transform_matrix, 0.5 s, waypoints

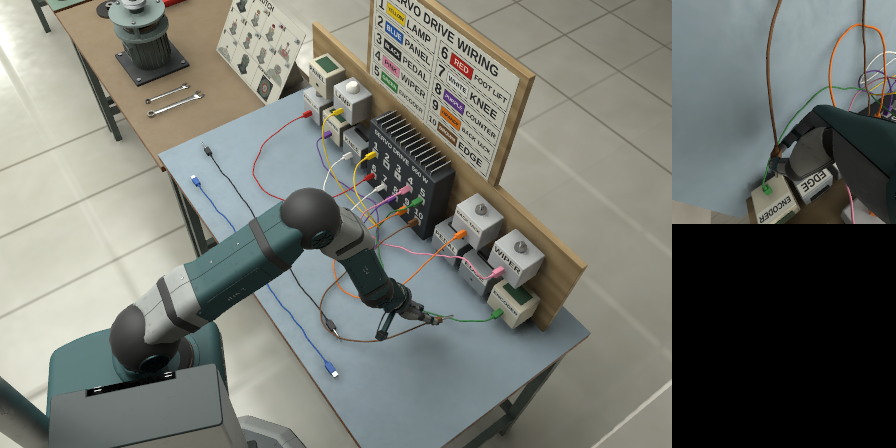R 155 -580 887, -37 -80 -47, 71 9 -70, 4, tips 15 33 124, 16 59 126, 7 45 63. Base. Camera -437 -212 2158, 58 -13 -80, -22 -98 0
matrix: -0.599 0.711 -0.368 0.155 0.594 0.087 -0.800 -0.580 -0.537 -0.698 -0.475 0.887; gripper: 0.004; thumb: 0.015 0.033 0.124; index: 0.016 0.059 0.126; middle: 0.007 0.045 0.063
base: 0.000 0.000 0.000

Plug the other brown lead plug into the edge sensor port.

matrix: -0.834 0.517 -0.191 0.229 0.393 0.316 -0.864 -0.646 -0.386 -0.795 -0.467 0.857; gripper: 0.000; thumb: 0.017 0.049 0.119; index: 0.018 0.043 0.120; middle: 0.007 0.045 0.062
